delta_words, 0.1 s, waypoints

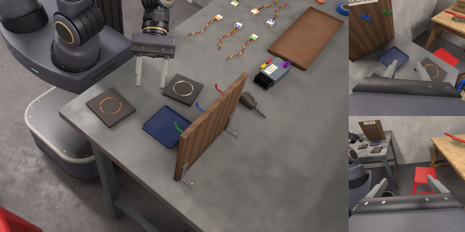R -684 509 629, 65 48 -59, -67 -1 -75, 110. L -20 577 539, -5 55 -84, -100 -2 4, 50. Camera 1464, 6 80 60, 100 -7 0

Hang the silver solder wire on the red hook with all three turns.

R right 0 L right 20 down 5 away 10 tipaway 2 ccw 13 tipleft 3 close 5
